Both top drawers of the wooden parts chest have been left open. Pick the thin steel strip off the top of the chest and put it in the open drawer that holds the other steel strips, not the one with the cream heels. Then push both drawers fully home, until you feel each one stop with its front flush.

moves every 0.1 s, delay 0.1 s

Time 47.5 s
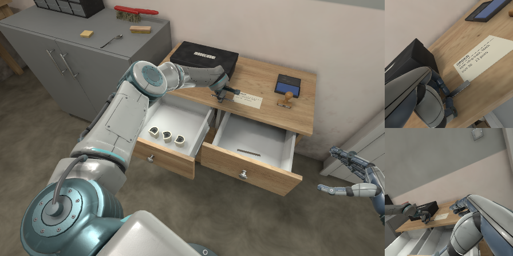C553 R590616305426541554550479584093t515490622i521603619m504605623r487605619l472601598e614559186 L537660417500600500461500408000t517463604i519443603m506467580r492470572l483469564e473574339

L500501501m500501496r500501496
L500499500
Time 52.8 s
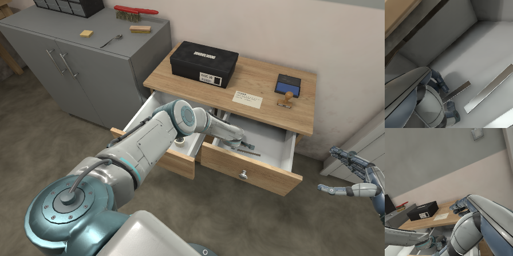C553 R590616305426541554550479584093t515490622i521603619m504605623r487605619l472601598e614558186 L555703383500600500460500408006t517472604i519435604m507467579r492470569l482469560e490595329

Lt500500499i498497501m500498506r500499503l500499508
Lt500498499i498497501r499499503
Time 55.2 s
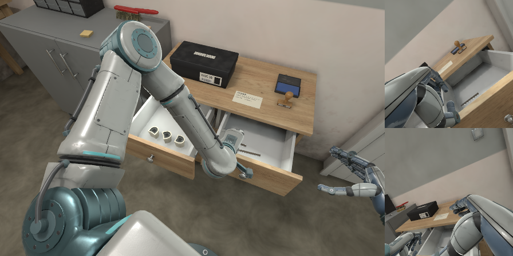C553 R590616305426541554550479584093t515490622i521603619m504605623r487605619l472601598e614558186 L539654343519591536459540418007t517471604i518433605m507464587r491468578l482468570e477552335

L486520461514502493500
L489533470512501494500
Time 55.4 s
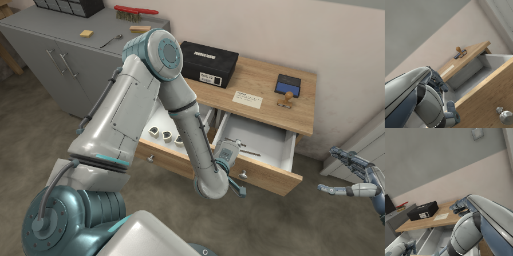C553 R590616305426541554550479584093t515490622i521603619m504605623r487605619l472601598e614558186 L537656337523588543460548422007t517471604i518433605m507464587r491468578l482468570e483553334

L494545481509501496500
L497553490507501497500e535559481
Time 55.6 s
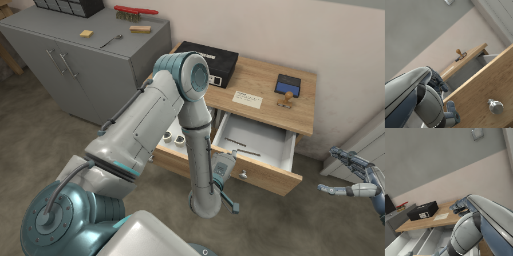C553 R590616305426541554550479584093t515490622i521603619m504605623r487605619l472601598e614558186 L535666331527582551462557428007t517471604i518433605m507464587r491468578l482468570e501567327

L499555497507501497500e521562482
L501549502506501497500e509552486
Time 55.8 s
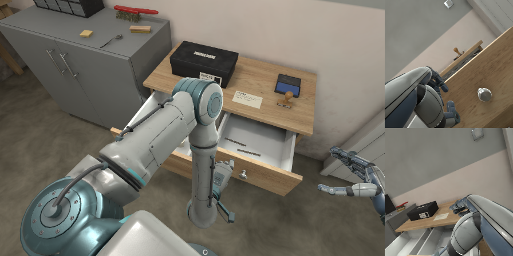C553 R590616305426541554550479584093t515490622i521603619m504605623r487605619l472601598e614558186 L535675331529579553462561430007t517471604i518433605m507464587r491468578l482468570e504573325

L503538508504501498500
L506527515
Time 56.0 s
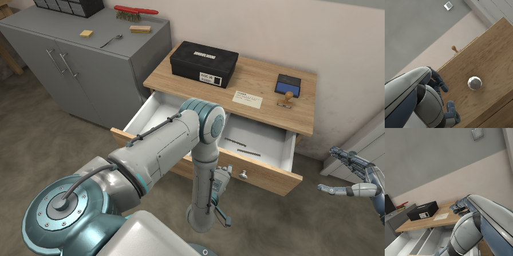C553 R590616305426541554550479584093t515490622i521603619m504605623r487605619l472601598e614558186 L536687332532576557463565434007t517471604i518433605m507464587r491468578l482468570e506590321

L509513522501500500500
L512504528
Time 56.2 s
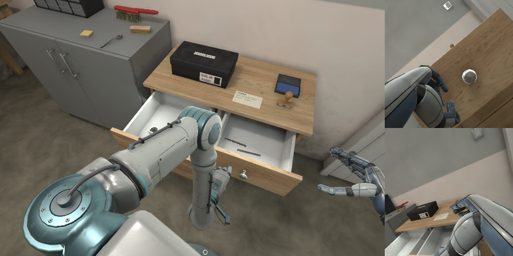C553 R590616305426541554550479584093t515490622i521603619m504605623r487605619l472601598e614558186 L538690337532575558464566434007t517471604i518433605m507464587r491468578l482468570e504592322

L513501532500500500500
L514500536501500499500
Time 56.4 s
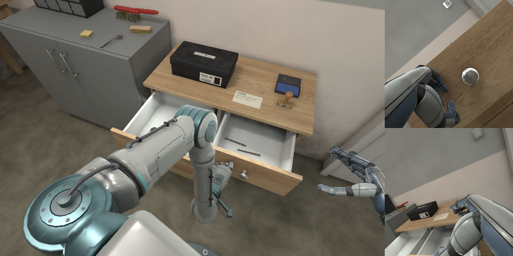C553 R590616305426541554550479584093t515490622i521603619m504605623r487605619l472601598e614558186 L540691341532575558463566435007t517471604i518434605m507464587r491468578l482468570e503592323

L517500541
L517500542500500500500
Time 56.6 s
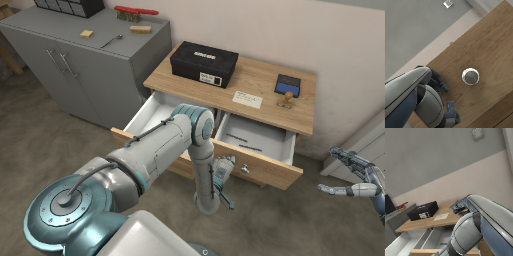C553 R590616305426541554550479584093t515490622i521603619m504605623r487605619l472601598e614558186 L544691351533573559464568436006t517471604i518434605m507464587r491468578l482468570e500592325

L517500543500500500500i500499500e486502508
L517500543500499500500
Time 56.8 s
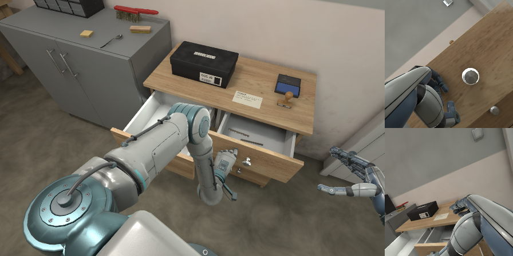C553 R590616305426541554550479584093t515490622i521603619m504605623r487605619l472601598e614558186 L547691360533573560464569437007t517471604i518434605m507464587r491468578l482468570e498593326

L517500543500499499500
L517500543500500499500i500499500
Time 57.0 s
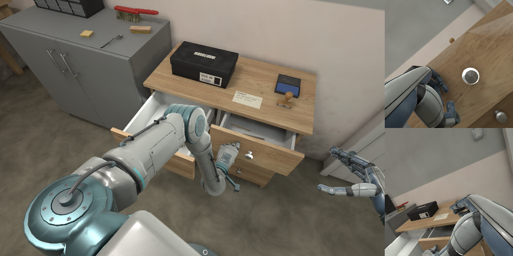C553 R590616305426541554550479584093t515490622i521603619m504605623r487605619l472601598e615559186 L551691368533572561465570437007t517471604i518434605m507464587r491468578l482468570e496595327

L517500542500500500500
L516500541500500500500
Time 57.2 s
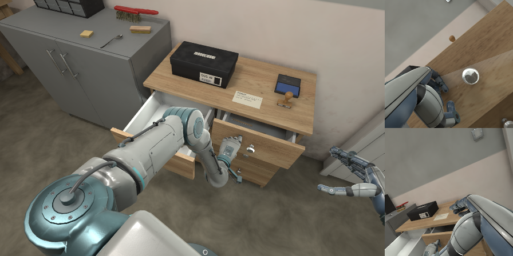C553 R590616305426541554550479584093t515490622i521603619m504605623r487605619l472601598e614558186 L555691376534571562465570438007t517471604i518434605m507464587r491468578l482468570e495597326

L516500539500500499500
L513500532i499499500
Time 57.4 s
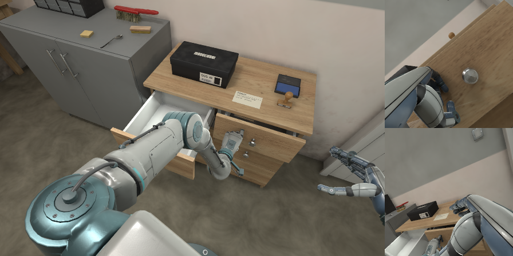C553 R590616305426541554550479584093t515490622i521603619m504605623r487605619l472601598e615558186 L558691384535570563466571439007t517471604i518434605m507464587r491468578l482468570e495601325

L509500523500500500500
L504500514
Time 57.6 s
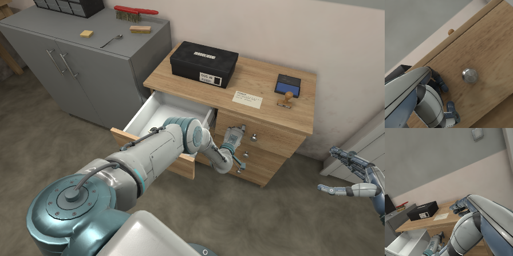C553 R590616305426541554550479584093t515490622i521603619m504605623r487605619l472601598e614558186 L560691389535569563466572440007t517471604i518433605m507464587r491468578l482468570e495603323

L501499507
hold
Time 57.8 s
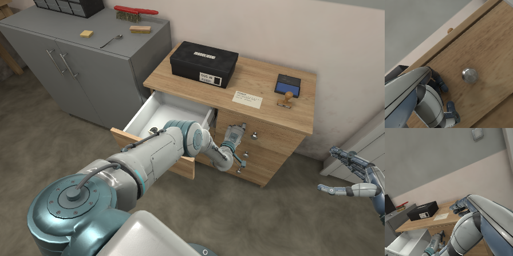C553 R590616305426541554550479584093t515490622i521603619m504605623r487605619l472601598e614558186 L560691390535569563465572440007t517471604i518434605m507464587r491468578l482468570e495604323

hold
L501500504
L501500506
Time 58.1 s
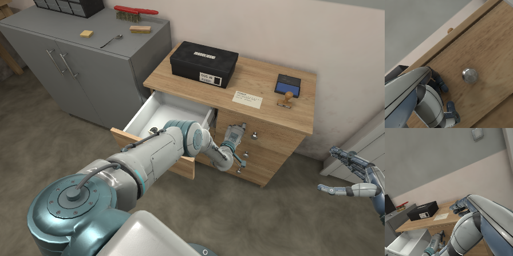C553 R590616305426541554550479584093t515490622i521603619m504605623r487605619l472601598e614558186 L560691390535569563465572440007t517471604i518434605m507464587r491468578l482468570e495604322

L502500507
L502500507
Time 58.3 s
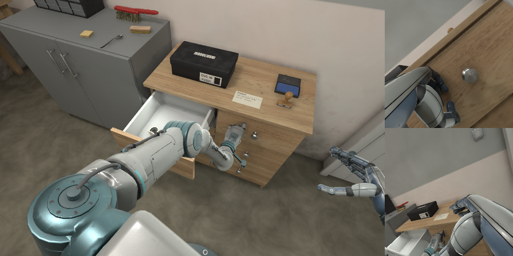C553 R590616305426541554550479584093t515490622i521603619m504605623r487605619l472601598e614558186 L561691391535569563465572440007t517471604i518434605m507464587r491468578l482468570e495605322

L502500507
L502499507
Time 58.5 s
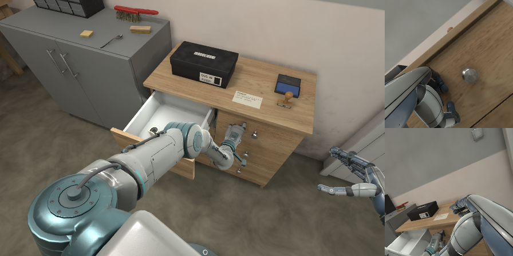C553 R590616305426541554550479584093t515490622i521603619m504605623r487605619l472601598e614558186 L561691392535569563465572440007t517471604i518433605m507464587r491468578l482468570e495605322

L502499508
L503500510498499500500
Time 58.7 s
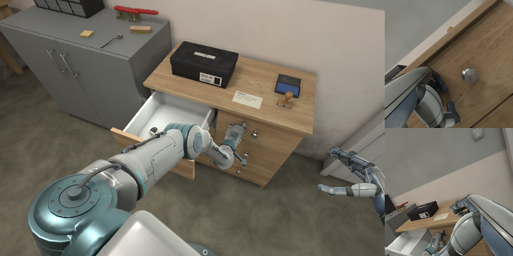C553 R590616305426541554550479584093t515490622i521603619m504605623r487605619l472601598e615559187 L561691392535569563466573440007t517471604i518434605m507464587r491468578l482468570e495606322

L500501501499500500500
hold
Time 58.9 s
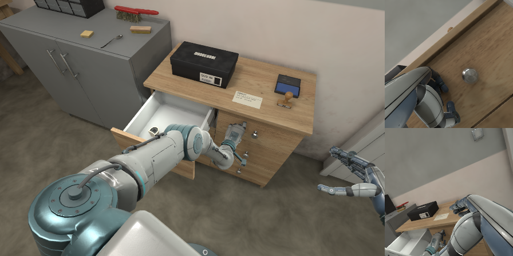C553 R590616305426541554550479584093t515490622i521603619m504605623r487605619l472601598e615559187 L562691393536568564466573441006t517471604i518434605m507464587r491468578l482468570e496607322

L500501500497499501500
L500499501498499501500
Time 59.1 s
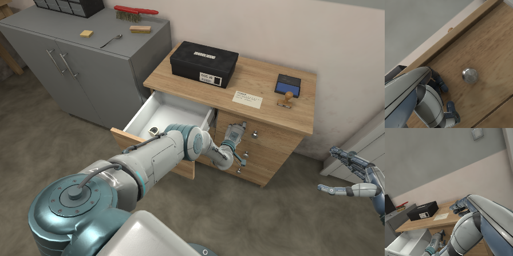C553 R590616305426541554550480584093t515490622i521603619m504605623r487605619l472601598e614558186 L561691391536568564466573441007t517471604i518433605m507464587r491468578l482468570e495606321

hold
hold
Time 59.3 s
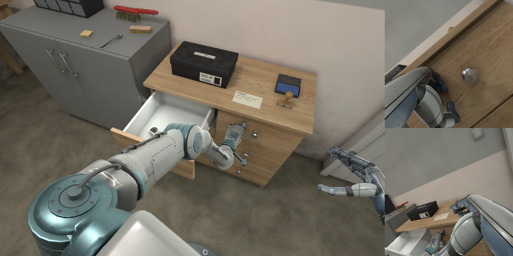C553 R590616305426541554550479584093t515490622i521603619m504605623r487605619l472601598e614558186 L561691392535569564466573440007t517471604i518433605m507464587r491468578l482468570e495606321

L498499496498499500500
L494499490
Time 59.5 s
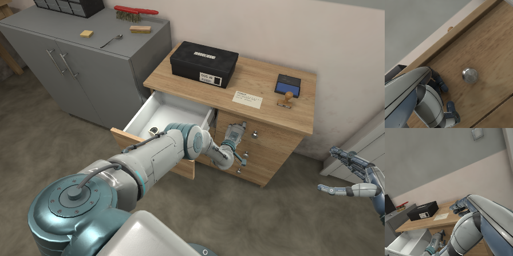C553 R590616305426541554550479584093t515490622i521603619m504605623r487605619l472601598e614558186 L561691392535569564466572440007t517471604i518433605m507464587r491468578l482468570e495605322

L489499479498498501500
L484499468499497501500i500501500
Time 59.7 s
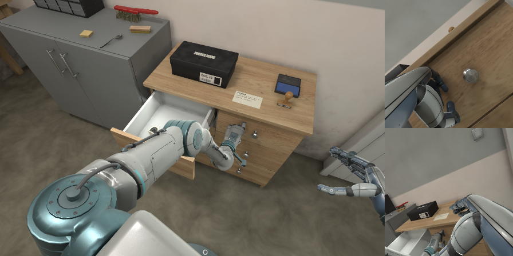C553 R590616305426541554550479584093t515490622i521603619m504605623r487605619l472601598e614558186 L559691388534570563467572439007t517471604i518433605m507464587r491468578l482468570e495601324

L480499460499496500500
L477499455499495500500
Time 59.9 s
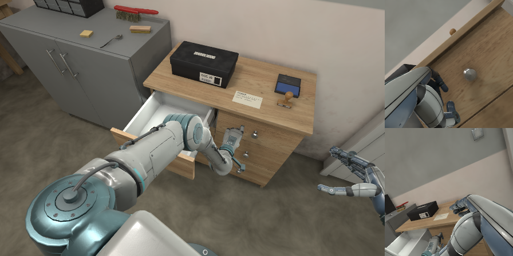C553 R590616305426541554550479584093t515490622i521603619m504605623r487605619l472601598e614558186 L555690381532570563468571437007t517471604i518433605m507464587r491468578l482468570e496597325

L475499453499495501500
L475499452499495501500e507492499
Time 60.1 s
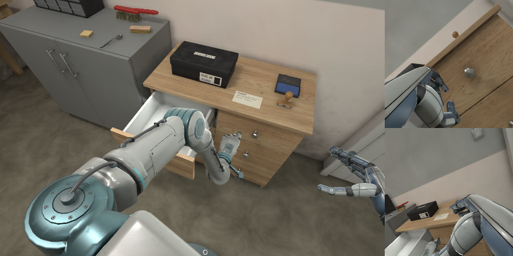C553 R590616305426541554550479584093t515490622i521603619m504605623r487605619l472601598e614558186 L550690371530571564470570435007t517471604i518434605m507464587r491468578l482468570e498594326

L475499452499495500500
L475499451499495500500
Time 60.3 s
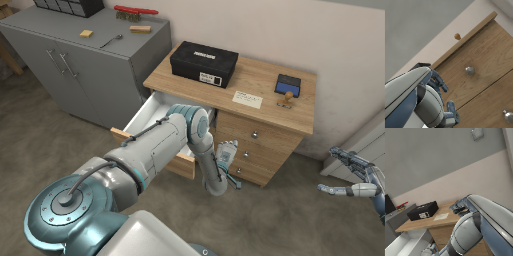C553 R590616305426541554550479584093t515490622i521603619m504605623r487605619l472601598e614558186 L544690361527572564472570434007t517471604i518434605m507464587r491468578l482468570e499593325

L475499451499495501500
L475499451499495501500
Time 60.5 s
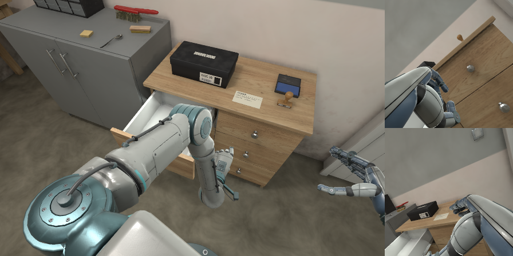C553 R590616305426541554550479584093t515490622i521603619m504605623r487605619l472601598e614558186 L540689353526572564474569433007t517471604i518434605m507464587r491468578l482468570e501592324

L475500451499495500500
L474500451499495500500
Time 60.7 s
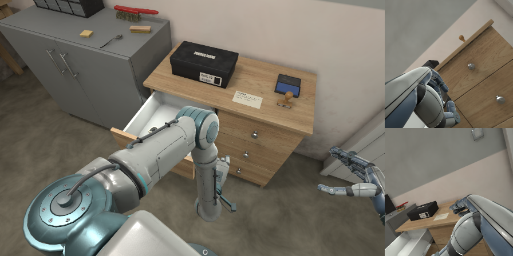C553 R590616305426541554550479584093t515490622i521603619m504605623r487605619l472601598e614558186 L533689340523573564476568431007t517471604i518434605m507464587r491468578l482468570e507593319

L472499453499494501500
L469499458499494501500e515511479
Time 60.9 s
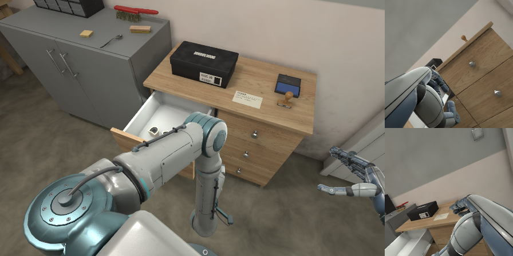C553 R590616305426541554550479584093t515490622i521603619m504605623r487605619l472601598e614558186 L527689330520574564479568429007t517471604i518434605m507464587r491468578l482468570e511595314

L461500467499495501500e509512484
L454500481500495501500e502513490
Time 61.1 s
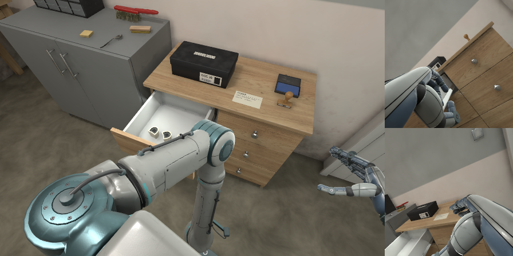C553 R590616305426541554550479584093t515490622i521603619m504605623r487605619l472601598e614558186 L520689322517574564482567428007t517471604i518434605m507464587r491468578l482468570e513597311

L450500498500495500500
L450500512499495500500
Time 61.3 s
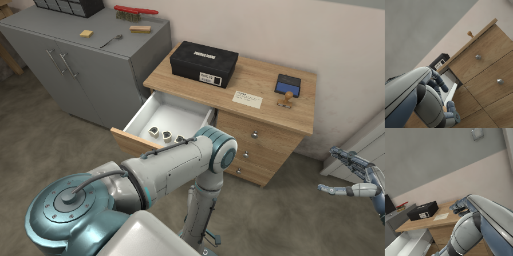C553 R590616305426541554550479584093t515490622i521603619m504605623r487605619l472601598e614558186 L509689319515575565484567427007t517471604i518434605m507464587r491468578l482468570e512600310

L451500519499495501500
L451500522499495501500
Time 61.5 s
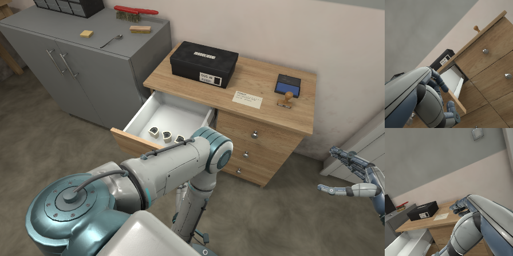C553 R590616305426541554550479584093t515490622i521603619m504605623r487605619l472601598e614558186 L501689321513575565486566426007t517471604i518434605m507464587r491468578l482468570e511600312

L452500523499495500500
L455500523499495500500
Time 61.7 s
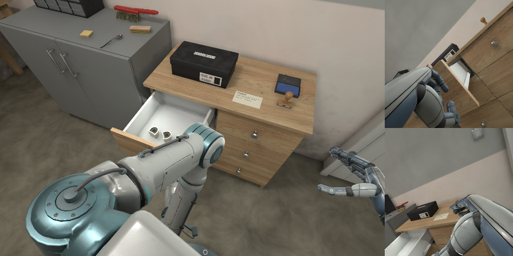C553 R590616305426541554550479584093t515490622i521603619m504605623r487605619l472601598e614558186 L490689326511575565488566426007t517471604i518434605m507464587r491468578l482468570e506601316

L466500525499496501500e470497522
L479500527
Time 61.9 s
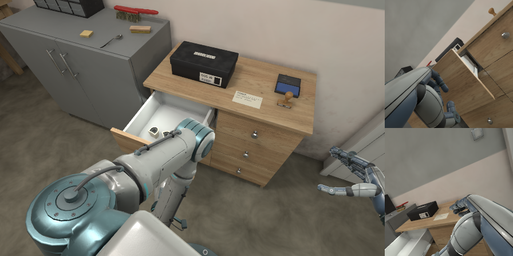C553 R590616305426541554550479584093t515490622i521603619m504605623r487605619l472601598e614558186 L480689331508576564491565425007t517471604i518434605m507464587r491468578l482468570e500601320

L495500528500499500500
L507501529
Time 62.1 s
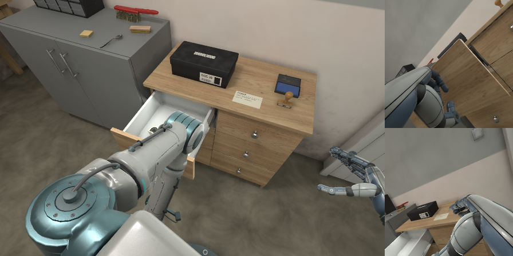C553 R590616305426541554550479584093t515490622i521603619m504605623r487605619l472601598e614558186 L475689337507576564491565424007t517471604i518434605m507464587r491468578l482468570e494600325

L513501533500503500500
L514500536501506500500
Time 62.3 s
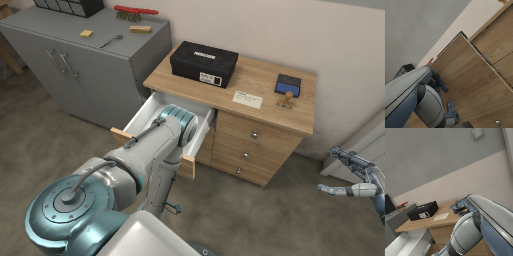C553 R590616305426541554550479584093t515490622i521603619m504605623r487605619l472601598e614558186 L477689343507576564492565424007t517471604i518434605m507464587r491468578l482468570e491597328

L517501542501508499500
L518502543500509499500i500498500
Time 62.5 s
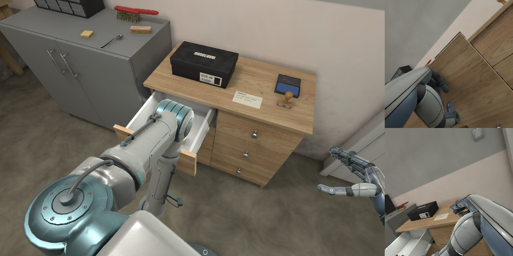C553 R590616305426541554550479584093t515490622i521603619m504605623r487605619l472601598e615559187 L480689353511575565488566426006t517471604i518435605m507464587r491468578l482468570e488593331

L518502542500509500500i500498500
L519501543500509500500i500498500e483488509
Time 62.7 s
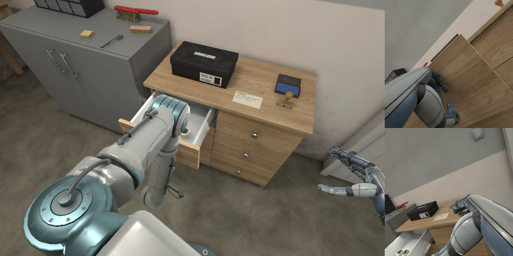C553 R590616305426541554550479584093t515490622i521603619m504605623r487605619l472601598e614558186 L483689359514574565485567427007t517471604i518434605m507464587r491468578l482468570e486592332

L519501542499508500500
L519501543500508500500
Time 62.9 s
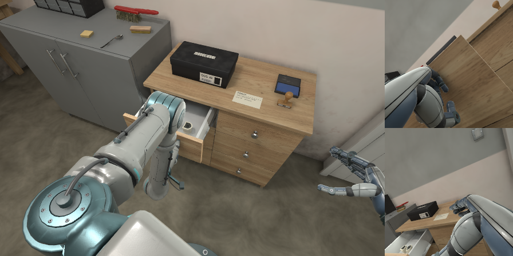C553 R590616305426541554550479584093t515490622i521603619m504605623r487605619l472601598e615559186 L487690369520573565480568429007t517471604i518434605m507464587r491468578l482468570e482590335

L519501543500509500500
L520501543500509501500
